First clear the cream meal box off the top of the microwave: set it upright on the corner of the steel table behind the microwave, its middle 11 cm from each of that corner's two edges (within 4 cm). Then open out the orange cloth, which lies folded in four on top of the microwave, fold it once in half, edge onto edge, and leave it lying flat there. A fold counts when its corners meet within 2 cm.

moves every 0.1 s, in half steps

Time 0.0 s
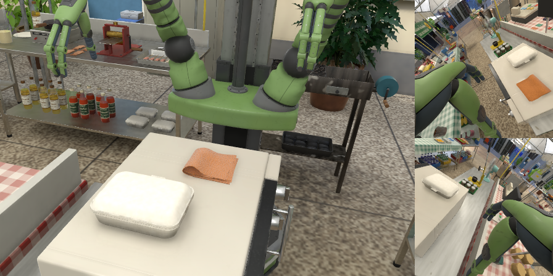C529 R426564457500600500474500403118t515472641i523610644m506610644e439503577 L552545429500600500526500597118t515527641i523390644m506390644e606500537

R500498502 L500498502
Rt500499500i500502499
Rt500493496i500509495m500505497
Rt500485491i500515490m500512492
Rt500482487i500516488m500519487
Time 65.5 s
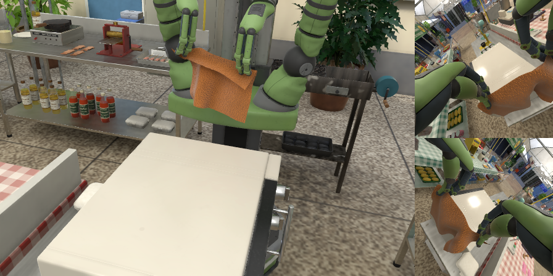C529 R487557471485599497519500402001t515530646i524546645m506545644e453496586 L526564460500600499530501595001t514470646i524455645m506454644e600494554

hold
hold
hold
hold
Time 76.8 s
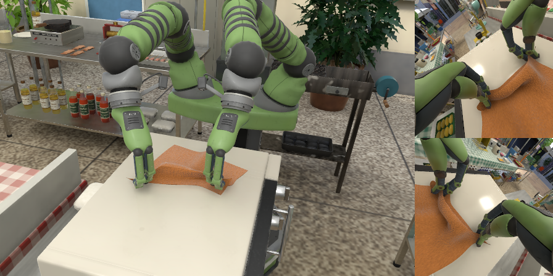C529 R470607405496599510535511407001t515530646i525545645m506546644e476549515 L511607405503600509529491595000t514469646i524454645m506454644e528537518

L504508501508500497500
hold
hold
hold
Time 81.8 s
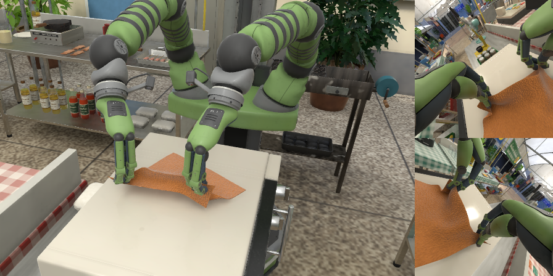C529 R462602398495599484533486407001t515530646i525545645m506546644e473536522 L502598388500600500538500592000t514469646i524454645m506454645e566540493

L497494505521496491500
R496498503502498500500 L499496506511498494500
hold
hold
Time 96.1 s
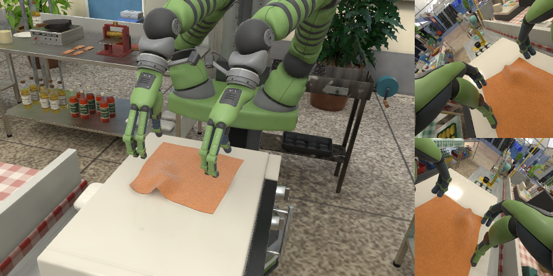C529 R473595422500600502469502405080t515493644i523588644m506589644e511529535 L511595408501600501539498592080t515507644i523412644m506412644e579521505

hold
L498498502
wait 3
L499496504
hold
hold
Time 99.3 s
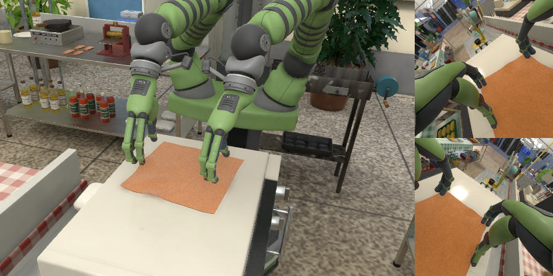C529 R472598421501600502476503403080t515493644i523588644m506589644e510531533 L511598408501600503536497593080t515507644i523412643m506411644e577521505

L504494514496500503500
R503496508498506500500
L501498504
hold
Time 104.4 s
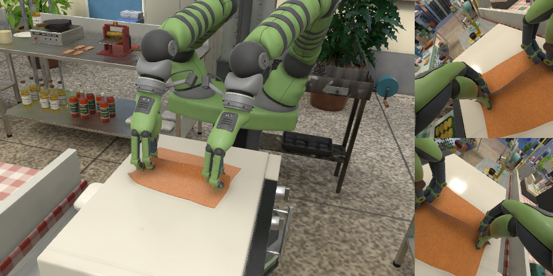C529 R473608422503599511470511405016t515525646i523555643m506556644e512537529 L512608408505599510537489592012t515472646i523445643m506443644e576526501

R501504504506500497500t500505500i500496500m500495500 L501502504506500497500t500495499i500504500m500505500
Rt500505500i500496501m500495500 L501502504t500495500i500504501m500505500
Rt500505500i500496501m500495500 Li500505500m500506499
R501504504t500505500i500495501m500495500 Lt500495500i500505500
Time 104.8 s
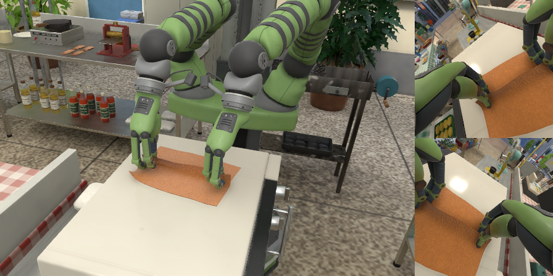C529 R473608422504599512470513405007t515528646i523550644m506550644e511537529 L512607408505599512537487592005t515469646i523449644m506450644e575527500

Ri500495500m500495500 Lt500499500i500506500m500506500
Rt500505500i500494500m500495500 Lt500501500m500505500
Rt501500500i500500499m500494500 Li500501500m500506500
Rm500494499 Lm500506499
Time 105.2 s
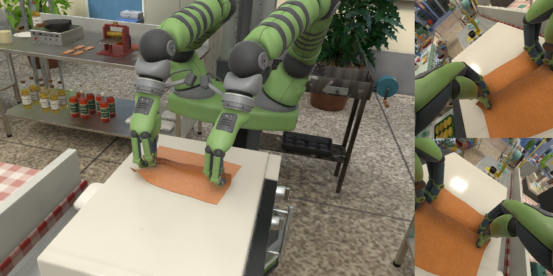C529 R473608422504599513470513405004t515527646i523546644m506546645e511537529 L512608409505599512537487592003t515472646i523452644m506454645e575527500

Rt500502500i499498499m500498499 Lt500495500i499503499m500502499
Rt501507500i499494499m499499498 Lt501490500i499507498m500502498
Rt501512500i498491498m499498498 Lt501486499i498509496m499503497
Rt501514500i498492497m499496498 Lt501486499
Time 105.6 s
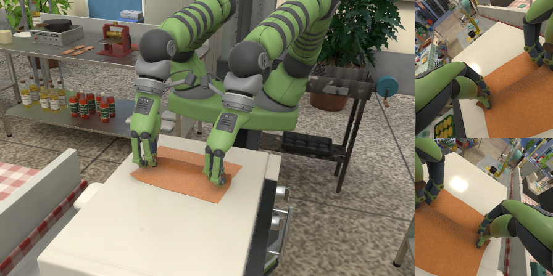C529 R473608422504599513470513405003t514527646i523545644m506546644e511538529 L512608409505599512537487592001t515471646i523454644m506454644e575527500

hold
hold
R498486502498498500500 L501486504498498500500
R498464500496496501500 L503464506
R495440495494494503500 L502440502494494503500
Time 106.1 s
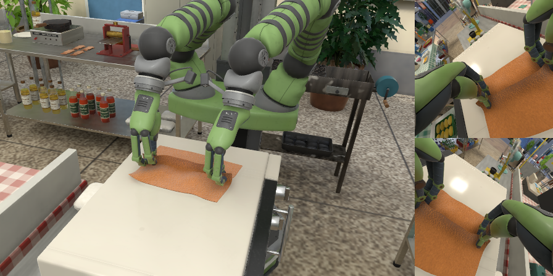C529 R473605422504599512471513405003t514528647i523545644m505545644e510537529 L512605409505599512536487592001t514470646i523454644m506454644e575526501

R494422489490494503500 L499422496490494503500
R490420469484494504500 L495418475483494506500
R483424448476496505500 L489422451477496507500
R478428430473498508500 L484428429473498510500m500505497
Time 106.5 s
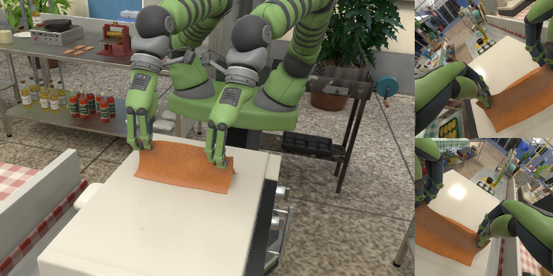C529 R472594417502600505474505404002t514528647i523545644m505545644e508534530 L511594405502600504534495594001t514470646i523454644m506454644e575523504

R475432421471500508500 L483432420471500510500
R478440428473500508500 L484442426473500510500
R480452440477500507500 L488450439477500509500i498508497
R487466461482500504500 L493468461485500506500
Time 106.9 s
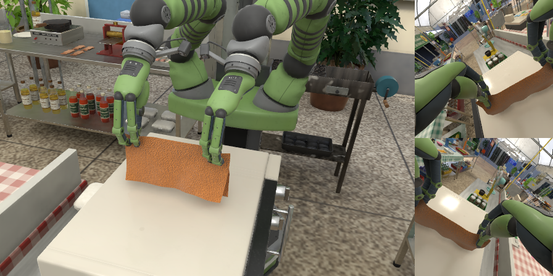C529 R468584404497599490474490404002t514528647i523545644m505546644e503537526 L508584391497599489533511594001t514470646i523453644m506454644e573527501

Lt501487499
L499492494
hold
hold
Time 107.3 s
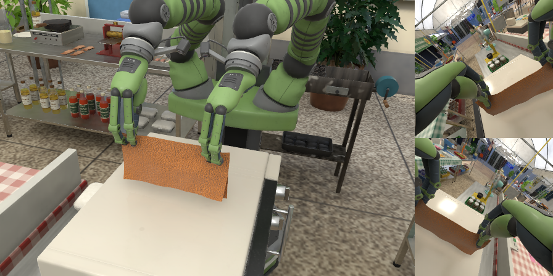C529 R467582401496599486474485404002t514528647i523545644m505546644e502538525 L508582388495599486533515593001t514469646i524453644m506454644e572528501

hold
hold
hold
hold
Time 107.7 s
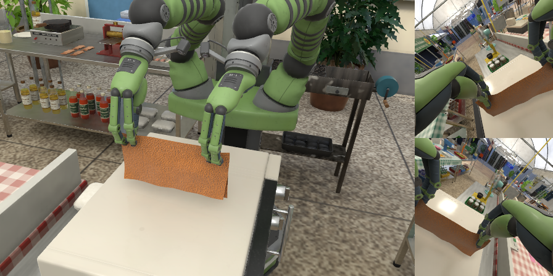C529 R467582401496599486474485405002t514528647i523545644m505546644e502538525 L508582388495599486533515593001t514469646i524453644m506454644e572528501

hold
hold
hold
hold
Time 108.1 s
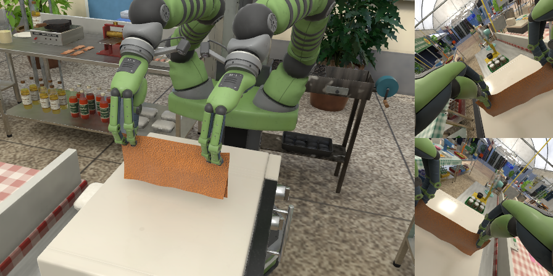C529 R467582401496599486474485405002t514528647i523545644m505546644e502538525 L508582388495599486533515593001t514469646i524453644m506454644e572528501

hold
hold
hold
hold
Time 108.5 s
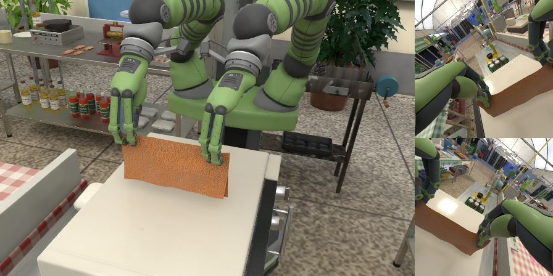C529 R467582401496599486474485405002t514528647i523545644m505546644e502538525 L508582388495599486533515593001t514469646i524453644m506454644e572528501

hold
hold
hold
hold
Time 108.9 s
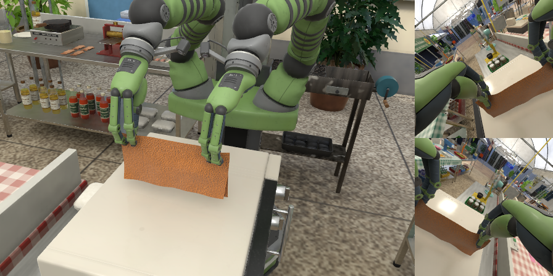C529 R467582401496599486474485405002t514528647i523545644m505546644e502538525 L508582388495599486533515593001t514469646i524453644m506454644e572528501

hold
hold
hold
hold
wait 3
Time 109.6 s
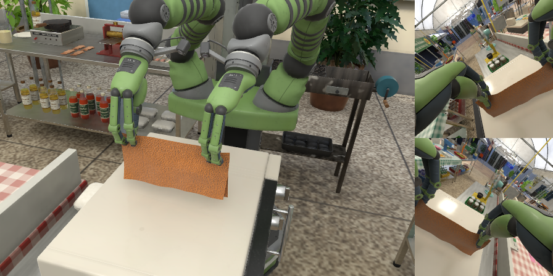C529 R467582401496599486474485405002t514528647i523545644m505546644e502538525 L508582388495599486533515593001t514469646i524453644m506454644e572528501

R501504504492498501500 L501506508492498501500
R501514510484496504500e517472524 L502514516484496504500
R502526518473494506500 L506528527473494508500
R504536528467494509500 L509536537467494511500i498509496m500506497e483436569
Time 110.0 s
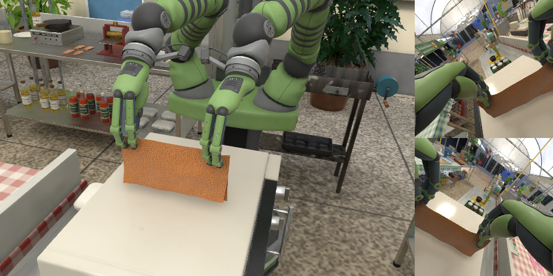C529 R467584401495598479476478405002t514528647i523545644m505546644e505534529 L508584389494598479531522592001t514469646i524453644m506454644e572523505

R507540537471496508500 L512538545471496510500
R508538543479498507500 L510536547479500507500
R508532543484498504500 L510534547486500504500
R508532545488500504500 L512534547490500503500
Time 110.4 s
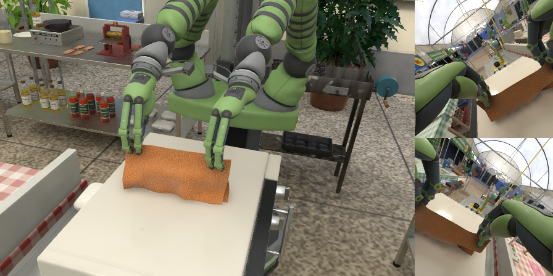C529 R468590406492593465479464409002t514528647i523545644m505546644e503522538 L509590395489593465529536589001t515469646i524454644m506454644e565514517

R508532547490500501500 L515532548492498503500
R511532551492500503500e378444537 L517528548490498503500e376510580
R513530555490500503500e371456534 L517526552490498501500e377522577
R519534562488500504500t501513499e379470531 L520532560486498502500e376534579
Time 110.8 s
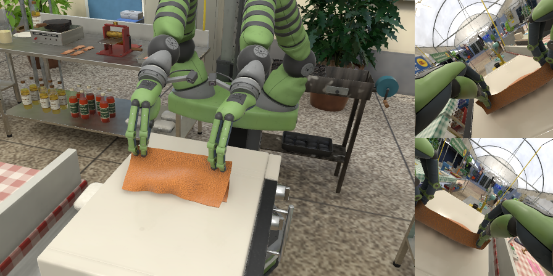C529 R470597415490591459480458412002t514528647i523545644m505546644e484512544 L511597404487591460527542587001t515469646i524454644m506453644e545514530

R521536568484500502500e393480527 L523536565484498502500e378546579
R519534568482498502500 L523536567482500504500e383556574
R519530564480498503500i498492496 L522532562480500505500e394562567
R518530560478498505500 L520528558479500507500e405566559
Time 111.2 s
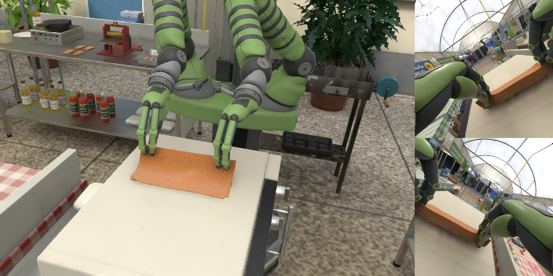C529 R473602425489586450481449416002t514528646i523545644m505546644e469509549 L514602414485586452526551582001t515469646i524454644m506453644e526522544

R518528556476500505500 L519526554477498507500e416570552
R515524550476500505500e477506497 L517524550477500507500
R512518543480500505500e481508494 L514518543480500505500
R508512527e487506494 L510512527486500502500
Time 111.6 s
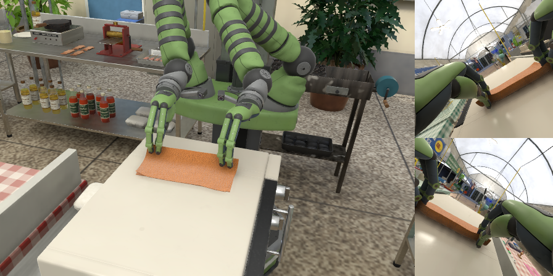C529 R475606432486578440483438423002t514528646i523546644m505546644e465509549 L516606421482579441524561575001t515469646i524454644m506453644e513533552

hold
R503504506
Rt501513499 Lt501487499i497509496
Ri498491496m500495497
hold
Rt501511500i498493497m500496498 Lt501489500i497507497m500504498
Rt501505500i498500498m500502498 Lt501496500i499500498m500499498
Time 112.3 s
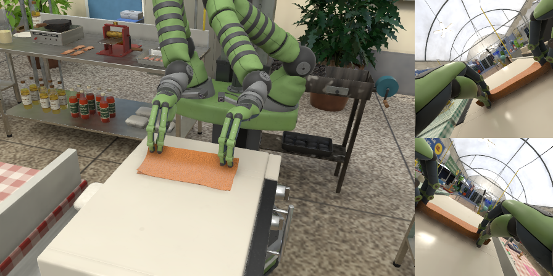C529 R475606433486578438483437424002t515529646i524546644m506547644e464510549 L517606422482578439524563574001t515469646i524453644m506453644e511535553

Rt500499500i499507499m500507499 Lt500502500i499494499m500493499
Rt500498500i499508499m500507499 Lt500504500i500493499m500493499
R500502500500500500500t500496500i500507500m500506500 L502500502500500502500t500505500i499494500m499493500
Ri500503500m500503500 Lt500506500m500497500
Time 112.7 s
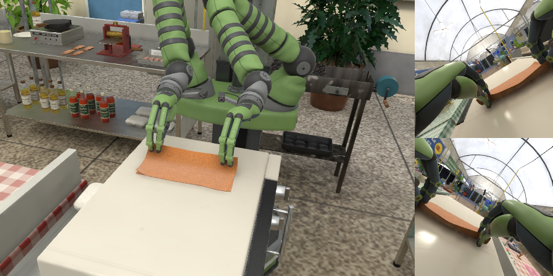C529 R475606433486578439483437424007t515530646i523553643m506553643e464510549 L517606422482578440524563574007t515469646i523447643m506447643e511535553

Rt500496500m500501500 Li500499500
Rt500495500 Lt499507500
Rt500488500i500506500m500506500 Lt499513500i500495500m500495500
Rt500483500i500509500m500508500 Lt499519500i500491500m500492500
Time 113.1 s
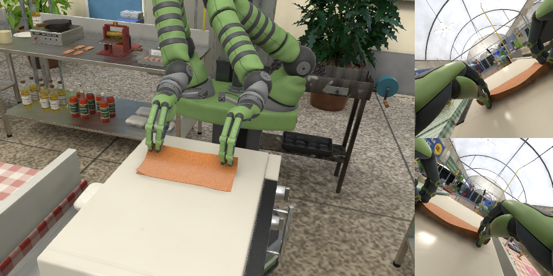C529 R475606433486577438483437424011t515529646i523556643m506556643e464510549 L517606422481577439523563574011t515470646i523444643m506444643e511535553

Rt500481500 Lt499521499
Rt500481499 Lt499521499
Rt500480498 Lt499521498
Rt500480498 Lt500522497
R506508517t500479497 L504508516t500523497
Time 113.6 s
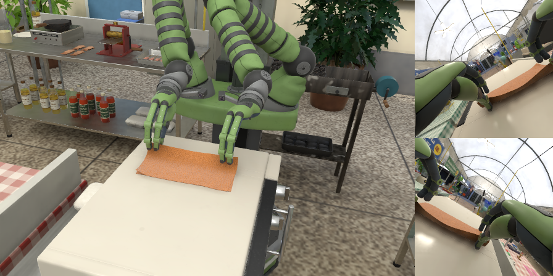C529 R475605433486577438483436425024t516524647i523564643m506563643e464509549 L517605422481577439523564574023t515475647i523436643m506437643e511535553

R511506535t499479497 L511506533t500524496
R511500551506500499500t499478496 L519500548506500497500t499524496
R506494556510500499500 L525492551510500497500t499523496
R487480550518500498500t499482496 L537478537517500494500t499521496
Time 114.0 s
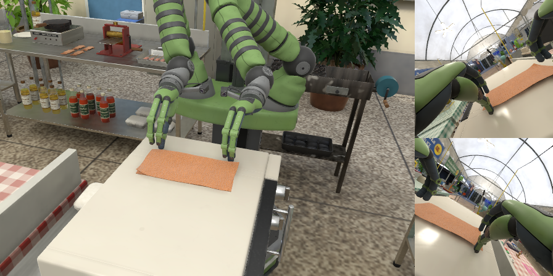C529 R476604438486578438483437424031t516517647i523564643m506563643e463507553 L518604426481578440523563574030t516482647i523436643m506437643e513531557

R467464541527500494500 L549464520525500491500e591402498
R452450531533500493500t498490497 L559450502531500490500t498511497e617388484
R449440525535500491500t499504500 L560440494533502489500t499494500e642384477
R451444523533500491500t500509500 L559444492533500489500t500488501
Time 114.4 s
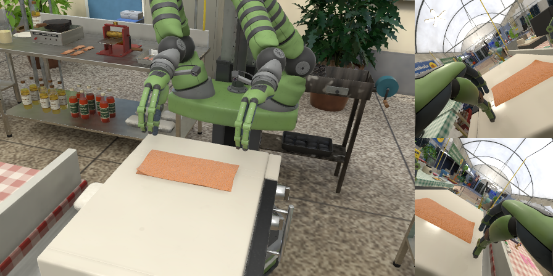C529 R469598445489588453480452415040t515508646i523564643m506563643e459501565 L527598430486587453526549583043t515495646i523436643m506437643e529514557

R462452517527498492500t500510500e516478546 L550452493527500492500t500488501
R469462512520498495500t500506500e528482530 L540462495521500493500t500493500
R477470511516498496500e535486519 L532470496516500496500t500496500
R475472509514500498500e528490514 L528480496516500496500
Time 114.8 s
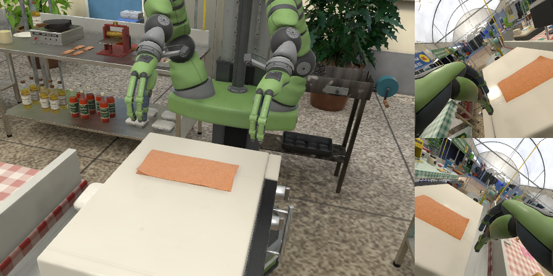C529 R463592448492593465480464409029t515519647i523564643m506563643e462498572 L534592429490594466528535589030t515482647i523436643m506437643e554501552

R477474509514500498500e520494511 L526478496514500496500
R481476507512500498500e503496510 L522478497512500496500e690478444
R485478508512500496500 L522470497508500497500e675492450
R485482508510500497500 L520470497508500497500e634502462
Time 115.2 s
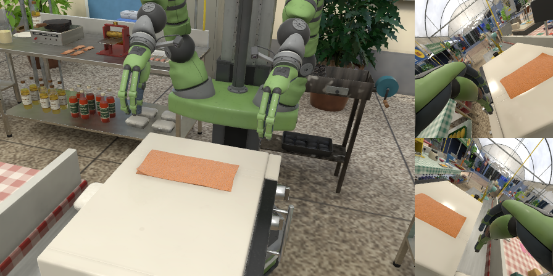C529 R460588450494596472479471406029t515519647i523564643m506563643e464497574 L538589428492596473528528592030t515481647i523436643m506437643e583496544

R485486508510500497500 L514474502e588506476
R491492505506500499500 Le545506486
R497496505 L503494504502502500500
L501498504
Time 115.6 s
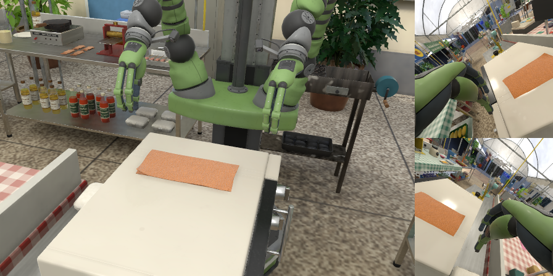C529 R458587450495597476479475405029t515519647i523564643m506563643e460497575 L540586428493597476529525592030t515481647i523436643m506437643e594497541

hold
hold
R495502495498492498500
R492508485494484499500
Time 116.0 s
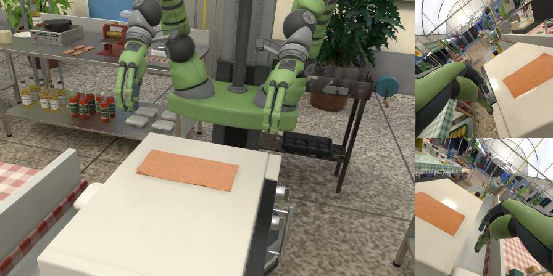C529 R458587450495597476479475405029t515519647i523564643m506563643e459498575 L541586429493597476529525592030t515481647i523436643m506437643e595497541

R484516470490474497500
R481520462488468498500
R481520464490468497500
R482516470490474497500
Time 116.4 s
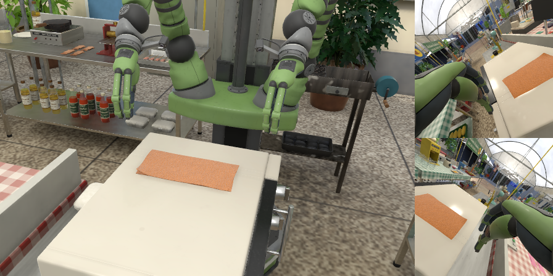C529 R456589445499596471492471405029t515519647i523564643m506563643e454500570 L541586429493597476529525592030t515481647i523436643m506437643e595497541

R485512476492478497500
R489510479492480497500
R489512479492480499500
R489512479492480499500
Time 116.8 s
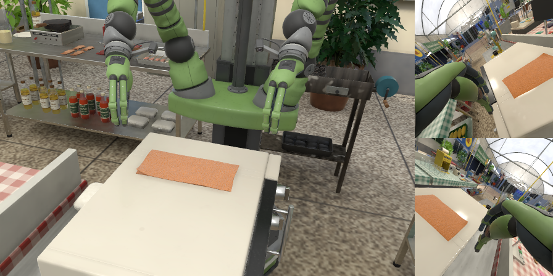C529 R454592440504594467504467406029t515519647i523564643m506563643e442506568 L540586429493597476529525592030t515481647i523436643m506437643e595497541

R489510479492482499500
R491512481494482497500e393566488
R489508479494482497500e388576491
R489512477494478497500e377596486
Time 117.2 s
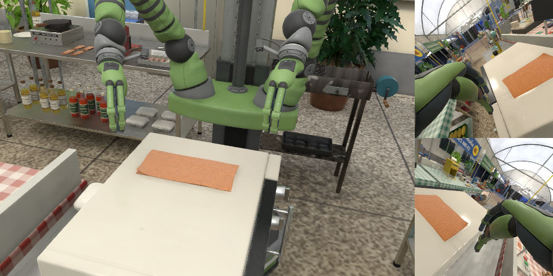C529 R453594436509593464515463408029t515519647i523564643m506563643e427514565 L540586429493597476529525592030t515481647i523436643m506437643e595497541

R484510472492474497500e367622484
R482512468489470495500e364648480
R479512463485468496500e369676475
R476514459485466496500e389694467
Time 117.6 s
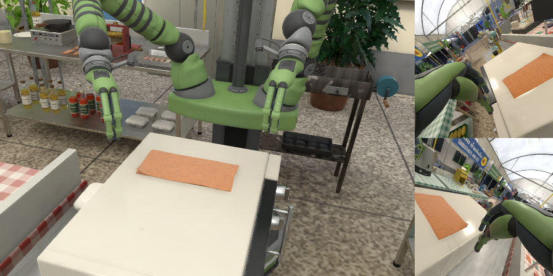C529 R450597431516591462528458414029t515519647i523564643m506563643e406536562 L540586429493597476529525592030t515481647i523436643m506437643e595497541

R474516455483464496500e414700459
R473518453483462496500e443696451
R476518457485462496500
R483516464488468498500
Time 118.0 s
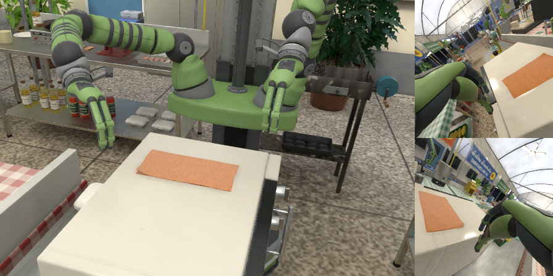C529 R446600423526587458544451425029t515519647i523564643m506563643e394567555 L540586429493597476529525592030t515481647i523436643m506437643e595497541

R489512475492478497500
R496506486494488499500
hold
R502498500
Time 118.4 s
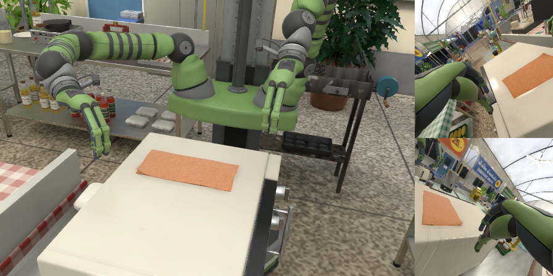C529 R445601419532585458550447432029t515519647i523564643m506563643e394579551 L540586429493597476529525592030t515481647i523436643m506437643e595497541

hold
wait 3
R505498503
hold
R504498501
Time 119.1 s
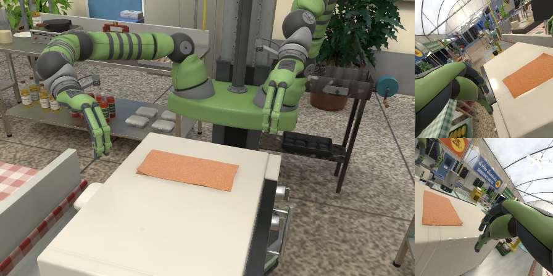C529 R445601419532585458551447432029t515519647i523564643m506563643e394579551 L540586429493597476529525592030t515481647i523436643m506437643e595497541

hold
hold
R524490499
R548482494
R583474487
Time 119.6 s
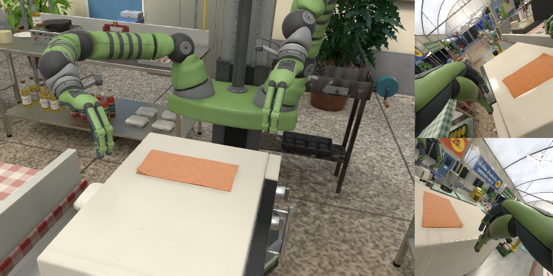C529 R448601419532585458551447432029t515519647i523564643m506563643e395577550 L540586429493597476529525592030t515481647i523436643m506437643e595497541

R604474480
R614484478
R604496478
R575512484
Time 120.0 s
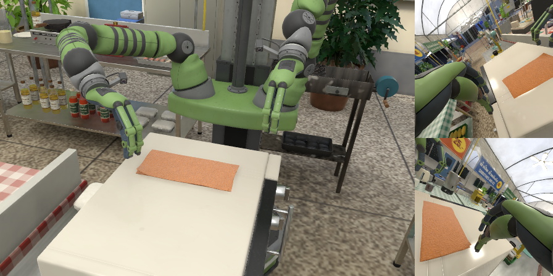C529 R465598415532585458551447432029t515519647i523564643m506563643e401570544 L540586429493597476529525592030t515481647i523436643m506437643e595497541

R543524486e519510475
R515532492
R501532494
R495522497
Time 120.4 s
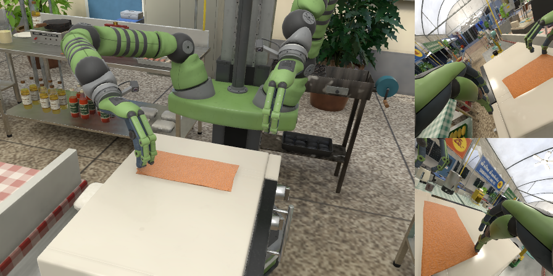C529 R470603413532585458551447432029t515519647i523564643m506563643e404571541 L540586429493597476529525592030t515481647i523436643m506437643e595497541

hold
hold
hold
R501482504
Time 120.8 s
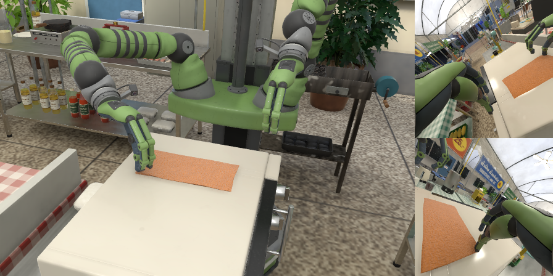C529 R469604412532585458551447432029t515519647i523564643m506563643e403573541 L540586429493597476529525592030t515481647i523436643m506437643e595497541

R497464505t500496500i500502500m500503500
R484450512t500490499i500508500m500509500
R465450521t500485499i500513500m500514500
R436462535t500487499i500512500m500512500
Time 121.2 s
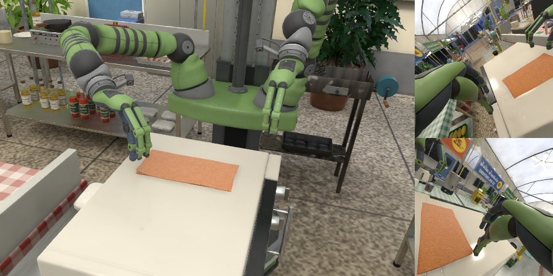C529 R466597414531585458551447432050t515508646i523573643m506574643e403570543 L540586429493597476529525592030t515481647i523436643m506437643e595497541

R416470548
R401478556
R399480556e452524561
R416484548
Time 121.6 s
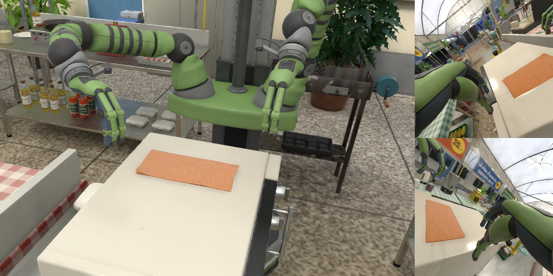C529 R452594422531585457551447432060t515503645i523578643m506578643e395571552 L540586429493597476529525592030t515481647i523436643m506437643e595497541

R434488537
R463492523
hold
hold
